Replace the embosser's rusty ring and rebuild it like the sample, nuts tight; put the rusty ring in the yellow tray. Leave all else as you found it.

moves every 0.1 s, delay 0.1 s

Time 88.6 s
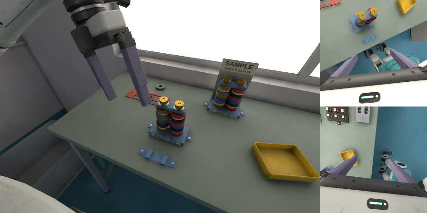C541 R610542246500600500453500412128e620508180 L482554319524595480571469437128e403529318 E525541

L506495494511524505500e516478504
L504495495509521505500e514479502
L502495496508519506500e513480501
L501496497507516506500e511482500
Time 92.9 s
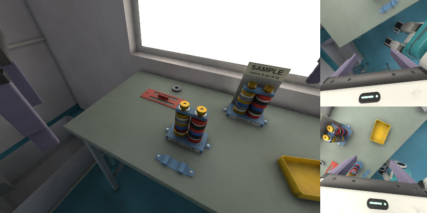C542 R587542299500600500502500400128e629508241 L445549297500600500565500424128e384511271 E496541

B506500583
B506500583
B506501582
B506501580
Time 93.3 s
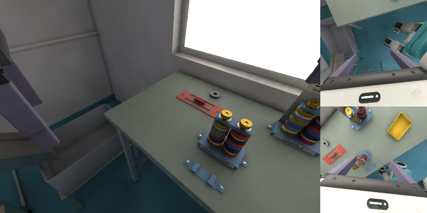C542 R587542299500600500502500400128e629508241 L445549297500600500565500424128e384511271 E496541

B506500577
B506500574
B505500570
B505500566
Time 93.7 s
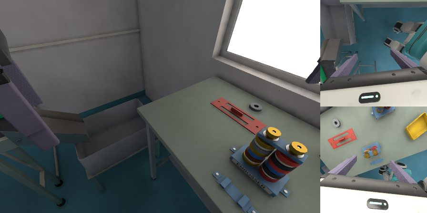C542 R587542299500600500502500400128e629508242 L445549297500600500565500424128e384511271 E496541

B505500561
L501500500 B504501556
B504501550
R500500499 B503500544
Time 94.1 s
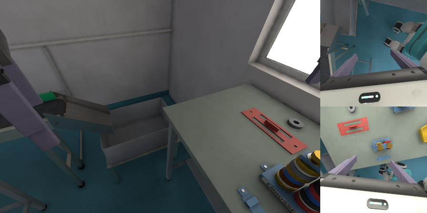C542 R587542299500600500502500400128e629508243 L445549297500600500565500424128e384511270 E496541

B503500537
B502500530
B502500523
B501500516
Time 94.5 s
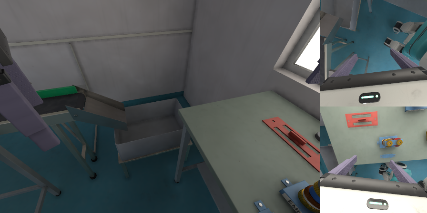C542 R587542299500600500502500400128e629508244 L445549297500600500565500424128e383511269 E496541

R501500499 L501500501500501500500 B500500508
B504500502
B515500500
B530500500
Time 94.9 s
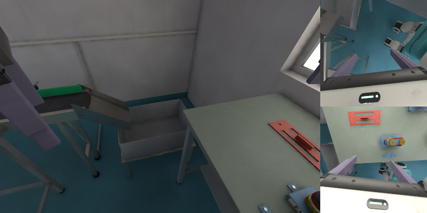C542 R587541298500600501502501400128e629508245 L446549297500600500564500423128e383511268 E496541

R500501504499500500500 B544500501
R500501503 B553500501
L500500501 B555500501
Le500496498 B552500501
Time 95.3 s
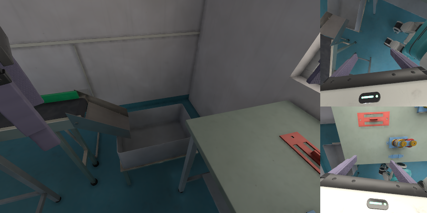C542 R587542298500600500502500400128e629508245 L446549297500600500564500423128e383511268 E496541

B544500501
B531500501
B514500500
B502500498
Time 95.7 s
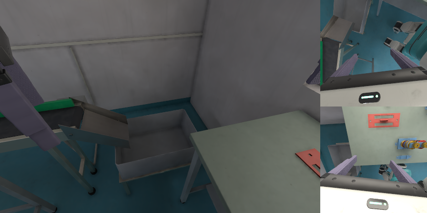C542 R587542298500600500502500400128e629508244 L446549297500600499564500423128e383510266 E496541

B498500493
B500500487
B501500481
B502500475
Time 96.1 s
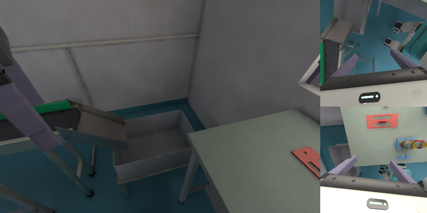C542 R587542298500600500502500400128e628508246 L446549297500600500564500423128e382510267 E496541

R501500499 B502500469
R501500499 L501500500 B503500463
B503500458
B503500453
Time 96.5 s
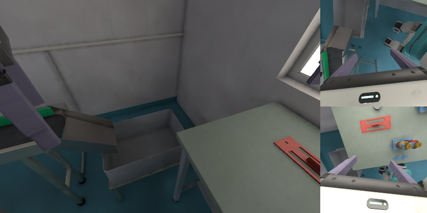C542 R588542298500600500502500400128e628508247 L446549297500600500564500423128e382510266 E496541

B503500448
B503500443
B504500438
B504500434
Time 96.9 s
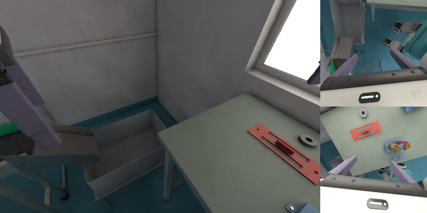C542 R588542298500600500502500400128e628509248 L446549297500600500564500423128e382510265 E496541

R501500499 B504499431
L501500500 B504499428
B505500424
B505500421
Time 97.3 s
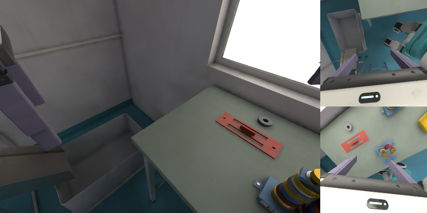C542 R588542298500600500502500400128e628509249 L446549297500600500564500423128e381510264 E496541

B505500420
B504499418
B504499416
R500500500500501500500 B505500415
